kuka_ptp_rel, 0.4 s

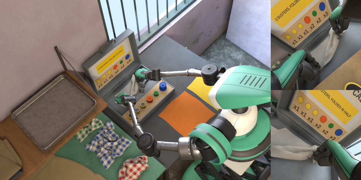R joints 79 -5 -90 27 -140 34 -126, 743 13 28, 21 4 -98, 97 8 21, 0, tips 13 50 121, 22 43 123, 2 54 124, -10 43 56, -22 42 51. L joints 74 35 -79 66 57 -44 32, 681 187 30, 0 -6 -100, -99 14 -1, 0, tips 16 -34 123, 23 -45 124, 6 -42 123, -10 -43 56, -22 -42 51. Torso joints 219. Base. Camera -218 755 1751, 45 -33 -83, -70 -71 -10

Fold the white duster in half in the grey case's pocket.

R: PTP_REL {A1 0.54, A2 6.25, A3 0.38, A4 10.48, A5 2.29, A6 4.32, A7 -1.44}
L: PTP_REL {A1 -0.01, A2 0.05, A3 0.01, A4 0.03, A5 0.03, A6 0.03, A7 -0.02}
